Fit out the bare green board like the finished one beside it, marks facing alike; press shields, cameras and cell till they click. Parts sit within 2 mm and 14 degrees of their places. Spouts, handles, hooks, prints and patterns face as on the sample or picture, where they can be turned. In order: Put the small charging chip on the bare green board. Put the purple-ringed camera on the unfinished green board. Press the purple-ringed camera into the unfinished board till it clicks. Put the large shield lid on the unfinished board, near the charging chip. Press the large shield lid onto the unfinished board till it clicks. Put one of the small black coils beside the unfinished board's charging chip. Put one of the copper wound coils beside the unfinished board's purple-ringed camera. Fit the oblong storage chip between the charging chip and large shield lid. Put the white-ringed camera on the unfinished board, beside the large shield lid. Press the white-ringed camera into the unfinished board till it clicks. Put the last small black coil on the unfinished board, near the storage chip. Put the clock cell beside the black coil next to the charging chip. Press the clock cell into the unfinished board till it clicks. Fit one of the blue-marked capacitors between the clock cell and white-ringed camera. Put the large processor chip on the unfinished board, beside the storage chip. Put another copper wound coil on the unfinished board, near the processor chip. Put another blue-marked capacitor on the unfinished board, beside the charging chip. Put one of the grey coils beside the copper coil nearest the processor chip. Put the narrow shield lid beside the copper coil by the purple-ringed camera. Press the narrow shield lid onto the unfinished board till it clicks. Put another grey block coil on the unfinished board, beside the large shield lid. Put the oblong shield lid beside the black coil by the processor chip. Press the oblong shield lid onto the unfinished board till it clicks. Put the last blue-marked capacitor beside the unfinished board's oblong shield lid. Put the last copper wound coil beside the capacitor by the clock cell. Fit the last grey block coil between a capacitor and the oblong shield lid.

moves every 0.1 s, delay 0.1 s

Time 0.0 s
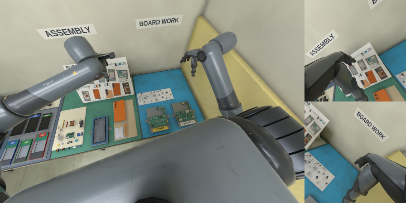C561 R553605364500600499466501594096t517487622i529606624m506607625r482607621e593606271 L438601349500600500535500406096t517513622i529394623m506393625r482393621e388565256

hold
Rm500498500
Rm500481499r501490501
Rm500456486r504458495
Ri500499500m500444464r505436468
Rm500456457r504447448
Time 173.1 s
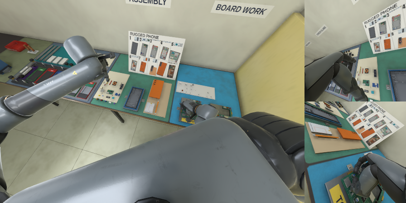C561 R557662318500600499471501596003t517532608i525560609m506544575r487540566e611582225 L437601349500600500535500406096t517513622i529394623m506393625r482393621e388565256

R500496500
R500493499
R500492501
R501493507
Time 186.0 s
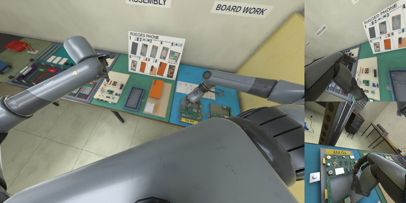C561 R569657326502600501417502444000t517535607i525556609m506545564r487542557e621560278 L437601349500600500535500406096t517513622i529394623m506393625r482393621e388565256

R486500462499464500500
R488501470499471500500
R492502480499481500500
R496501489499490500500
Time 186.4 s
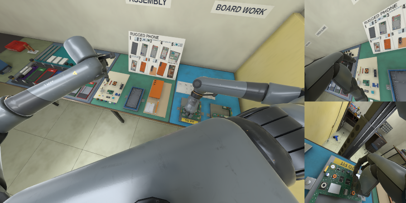C561 R564658312502600501454501411000t517535607i525556609m506545564r487542557e620562280 L437601349500600500535500406096t517513622i529394623m506393625r482393621e388565256

R498500495500496500500
hold
hold
R500501500
R500503500
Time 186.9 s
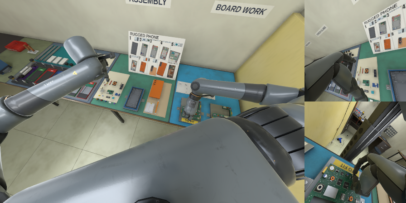C561 R563658310502600500459501409000t517535607i525556609m506545564r487542557e619562280 L437601349500600500535500406096t517513622i529394623m506393625r482393621e388565256

R500504500
R500506500500499500500
R500506500
R500505500
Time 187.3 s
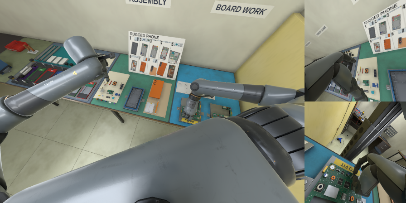C561 R563660310502600500460501409000t517535607i525556609m506545564r487542557e619564280 L437601349500600500535500406096t517513622i529394623m506393625r482393621e388565256

R500504500
R500503500
R500502500t500503499i500497499
Rt500501500i500499500
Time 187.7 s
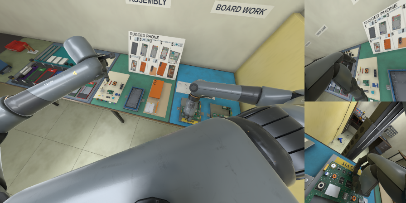C561 R563662310502600500460501408000t517535607i525556609m506545564r487542557e619566280 L437601349500600500535500406096t517513622i529394623m506393625r482393621e388565256

Rt500499500i500501500
Rt500498500i500502500
Rt500497500i500503500
Rt500498500i500504500m500499504r500499503
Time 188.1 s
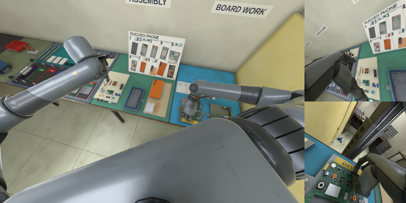C561 R563662310502600500460501408000t517534607i525557609m506545564r487542557e619566280 L437601349500600500535500406096t517513622i529394623m506393625r482393621e388565256

Rm500499507r500498506
Rm500499507r500498507
Rm500500506r500499505
Rm500500504r500500504
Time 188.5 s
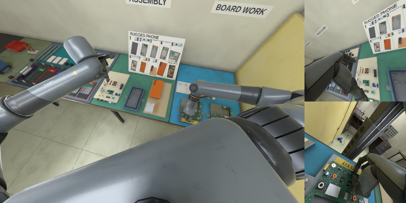C561 R563662310502600500460501408003t517533607i525560609m506543571r487540564e619566280 L437601349500600500535500406096t517513622i529394623m506393625r482393621e388565256

hold
hold
R500498500
R500495500
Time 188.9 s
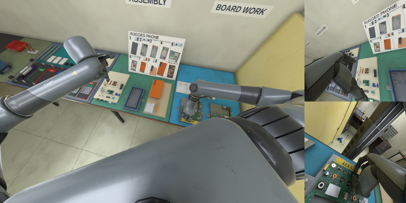C561 R563662310502600500460501408003t517533607i525560609m506543574r487540566e619566280 L437601349500600500535500406096t517513622i529394623m506393625r482393621e388565256

R500492500
R501488499t500497500i500503500
R506482500t500491501i501508500
R513478500t500487500i501513500
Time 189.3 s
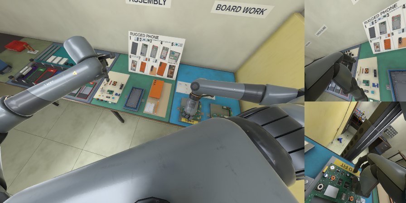C561 R564658310502600500460501408005t517532607i525562609m506543574r487540566e619563280 L437601349500600500535500406096t517513622i529394623m506393625r482393621e388565256

R524474500t500483504i502517503e505457500
R535473500t500482509i501518510e501444502
R542474499499500500500t500483514i501517515e493436507
R544476499t500481512i501517512
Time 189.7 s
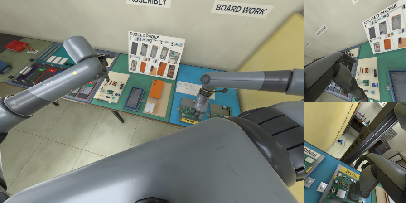C561 R576646310502600501460501409034t517512614i527582616m506543574r487540566e621544280 L437601349500600500535500406096t517513622i529394623m506393625r482393621e388566256

R545478500t500482507i501517506
R546480501t500484501i501514500
R543482501
R538485501t500495499i500503499
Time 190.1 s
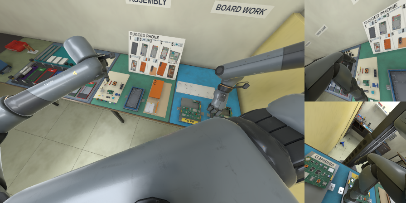C561 R596636310502600501459502409066t517490623i529603625m506543574r487540566e611517286 L438601349500600500535500406096t517513622i529394623m506393625r482393621e388565256

R529490499
R518494499
R508497500499499499500
R502499500
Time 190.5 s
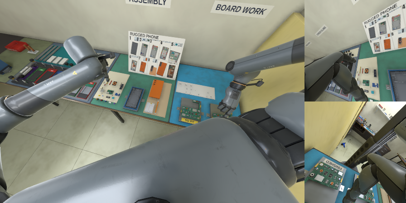C561 R606632310501600501459501409070t517487622i529605624m506543574r487540566e607511287 L437601349500600500535500406096t517513622i529394623m506393625r482393621e388565256

hold
hold
R499501500500502500500t500506502i500497501
R497502500500503501500t500511502i499492501
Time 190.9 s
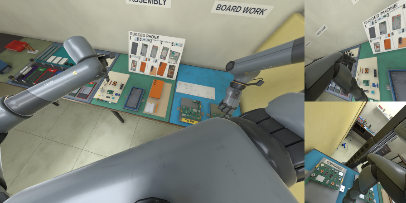C561 R607632310502600500459501409070t517487622i529605624m506543574r487540566e608512287 L437601349500600500535500406096t517513622i529394623m506393625r482393621e388565256

R495504500500505501500t500514501i499489501
R493506501500507500500t500511499i499488500
R491508501500508500500t500509494i499489494
R491508501500508500500t500511487i499488489
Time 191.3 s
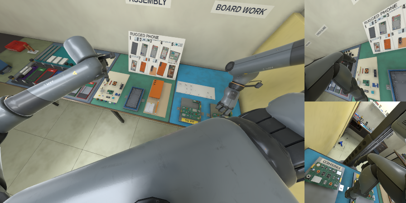C561 R604634311501600500452501412049t517502623i528592625m506543574r487540566e609514286 L437601349500600500535500406096t517513622i529394623m506393625r482393621e388565256

R491508501500509500500t500512485i499488485
R491508501501509500500t500511489i499490489
R490509501501509500500t500510495i499490494
R490508501500509500500t500510498i499490498
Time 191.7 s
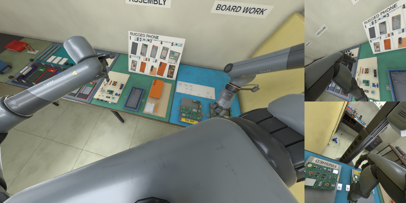C561 R600638311501600500440501420027t517516609i527576610m506543574r487540566e611517286 L437601349500600500535500406096t517513622i529394623m506393625r482393621e388565256

R491508501500509500500t500512499i499489499
R491509501500509500500i499489500
R491509501500509500500i499495500
R491508500500509500500t500504500i499495500
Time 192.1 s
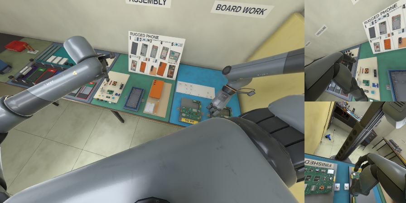C561 R596642312501600500430501429008t517529607i525563609m506543574r487540566e613521285 L437601349500600500535500406096t517513622i529394623m506393625r482393621e388565256

R490508501500509500500t500499501i500499500
R490508501500509500500t501496500i500496499m500500499r500500499
R491508501501509500500t500498500i500499500m500500501r500500501
R491508500501508500500t500501499i500500501
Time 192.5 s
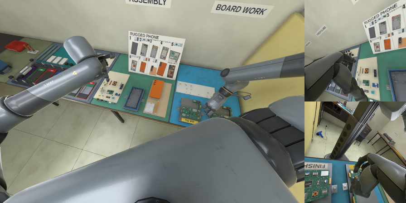C561 R592646312501600500421501439007t517528608i525560608m506543574r487540566e615524284 L437601349500600500535500406096t517513622i529394623m506393625r482393621e388565256

R490509501500508500500t500503499i500499499m500501500r500500499
R490509501500509500500t500502500i500501500m500501500r500500499
R491508501500509500500i500499499
R491508501500509500500t500502499i500497499m500500499r500500499
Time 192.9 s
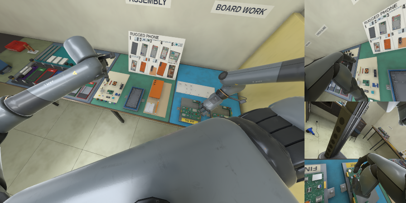C561 R587650312502600500413501450005t517530607i525560608m506544574r487540566e617528283 L437601349500600500535500406096t517513622i529394623m506393625r482393621e388565256

R491508501500509500500t500501500i500500501m500499500r500500501
R492507500500507500500t500503499i500498499m500500499r500500499
R494505500501505500500t500501501i500502501m500500501r500500501
R497502501501503500500
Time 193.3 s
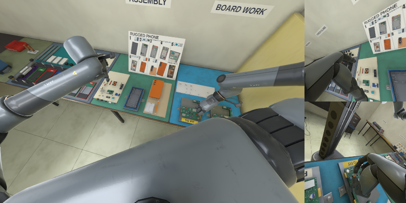C561 R584653313502600500408501461002t517532607i525558608m506544574r487540566e618531282 L437601349500600500535500406096t517513622i529394623m506393625r482393621e388565256

R499498500500502500500
R499496500
R500501500
R500509500
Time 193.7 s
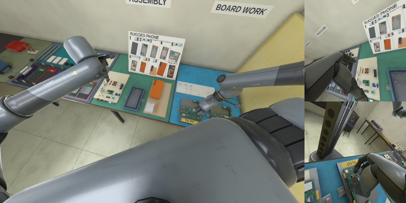C561 R583653313502600500407502463003t517532608i525560609m506544575r487540566e618530282 L437601349500600500535500406096t517513622i529394623m506393625r482393621e388565256

R500510500
R500508500
hold
hold
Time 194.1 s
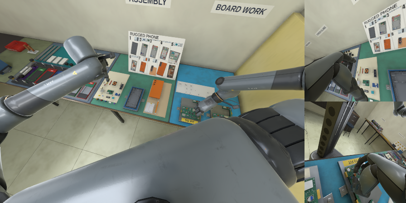C561 R583657313502600500407501463003t517532608i525560609m506544575r487540567e620535280 L437601349500600500535500406096t517513622i529394623m506393625r482393621e388565256

hold
hold
R500503500
R500505500
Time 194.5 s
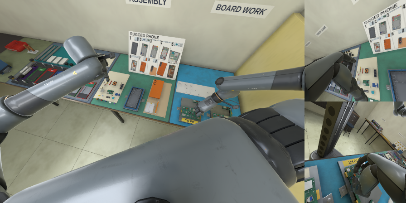C561 R583657313502600500407502463003t517532608i525560609m506544575r487540567e620535280 L437601349500600500535500406096t517513622i529394623m506393625r482393621e388565256

R500506500
R500507500
R500506500
R500505500
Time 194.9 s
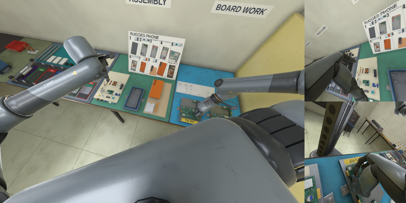C561 R583660313502600500407501463003t517532608i525560609m506544575r487540567e621538279 L437601349500600500535500406096t517513622i529394623m506393625r482393621e388565256

hold
R500502500
Rt500503500i500497500
Rt500505500i500495500
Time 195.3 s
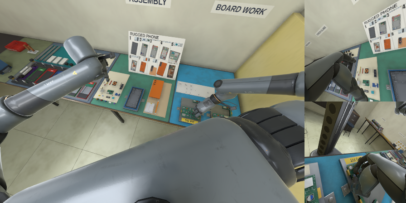C561 R583661313502600500407502463003t517532608i525560609m506544575r487540567e621540279 L437601349500600500535500406096t517513622i529394623m506393625r482393621e388565256

Rt500505500
Rt500504500i500495500
Rt500503500i500495500
Rt500499499i500499499
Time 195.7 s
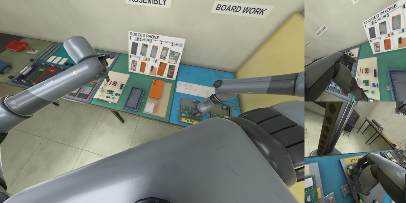C561 R583661313502600500407502463000t517537608i525555609m506544575r487540567e621540279 L437601349500600500535500406096t517513622i529394623m506393625r482393621e388565256

Rt501502498i500498498m500500498r500500498
Rt501503497i500497497m500500497r500500497
Rt501505498
R500497500m500500497r500500497
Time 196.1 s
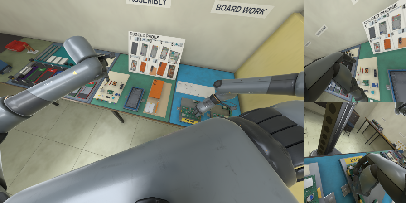C561 R583661313502600500407502463000t517536607i525554608m506544573r487541564e621540279 L437601349500600500535500406096t517513622i529394623m506393625r482393621e388565256

R500494499m500500497r500500497
R500491499m500500497
R500490500m500500497r500500497
R500493500
